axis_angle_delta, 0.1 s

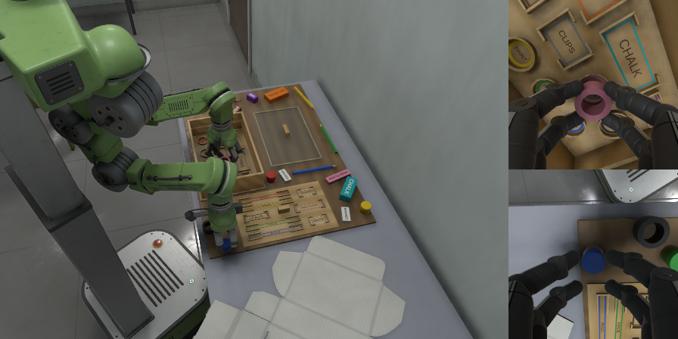R 162 -373 70, 0 0 -100, 50 87 0, 25, tips 18 -20 147, 18 20 147, -18 20 147, -18 -20 147. L 361 -142 54, 0 0 -100, 50 -87 0, 19, tips 18 18 146, 18 -17 146, -18 -17 146, -18 17 146. Base. Camera -163 -830 964, 46 48 -74, 72 -69 0

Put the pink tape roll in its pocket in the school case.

right position: 0.1 -0.1 -1.7; rotation: -0.06 -1.00 0.06 0.4; gripper: 2.5; thumb: 0.0 0.0 0.0; index: 0.0 0.0 0.0; middle: 0.0 0.0 0.0; ring: 0.0 0.0 0.0
left position: 0.2 0.1 -0.8; rotation: -0.78 -0.63 0.01 0.5; gripper: 0.4; thumb: 0.0 -0.2 -0.1; index: 0.0 0.4 -0.1; middle: 0.0 0.3 -0.1; ring: 0.0 -0.4 -0.2
